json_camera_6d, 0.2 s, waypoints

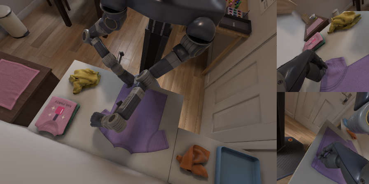R -69 -66 906, -8 40 91, 93 37 -8, 0, tips 14 53 120, 26 50 124, 3 47 125, -12 51 122, -27 53 109. L -223 167 763, -13 39 91, 94 35 -2, 0, tips 14 -40 120, 23 -47 124, 4 -48 124, -12 -51 122, -28 -53 110. Base. Camera 1615, 7 -41 -91
{"right": {"position": [-0.069, -0.066, 0.906], "rotation": [0.365, -0.838, 0.406, 0.927, 0.366, -0.076], "gripper": 0.000, "thumb": [0.014, 0.053, 0.120], "index": [0.026, 0.050, 0.124], "middle": [0.003, 0.047, 0.125], "ring": [-0.012, 0.051, 0.122], "little": [-0.027, 0.053, 0.109]}, "left": {"position": [-0.223, 0.167, 0.763], "rotation": [0.321, -0.853, 0.412, 0.938, 0.345, -0.017], "gripper": 0.000, "thumb": [0.014, -0.040, 0.120], "index": [0.023, -0.047, 0.124], "middle": [0.004, -0.048, 0.124], "ring": [-0.012, -0.051, 0.122], "little": [-0.028, -0.053, 0.110]}, "base": [0.000, 0.000, 0.000]}

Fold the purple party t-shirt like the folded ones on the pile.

{"right": {"position": [-0.071, -0.066, 0.901], "rotation": [0.490, -0.779, 0.391, 0.868, 0.476, -0.140], "gripper": 0.012, "thumb": [0.009, 0.030, 0.124], "index": [0.027, 0.063, 0.126], "middle": [0.003, 0.057, 0.127], "ring": [-0.012, 0.060, 0.122], "little": [-0.027, 0.062, 0.109]}, "left": {"position": [-0.226, 0.168, 0.762], "rotation": [0.346, -0.844, 0.409, 0.930, 0.367, -0.029], "gripper": 0.005, "thumb": [0.014, -0.034, 0.123], "index": [0.023, -0.059, 0.126], "middle": [0.004, -0.058, 0.125], "ring": [-0.012, -0.059, 0.122], "little": [-0.028, -0.058, 0.110]}, "base": [0.000, 0.000, 0.000]}
